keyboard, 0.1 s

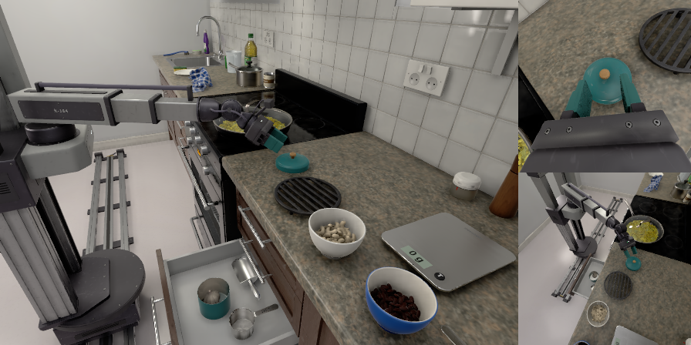R 67 394 871, 83 50 -25, -28 0 -96, 47. Base. Camera 905, 0 50 87, 100 0 0

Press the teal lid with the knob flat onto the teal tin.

> d6 f2 s1 j1
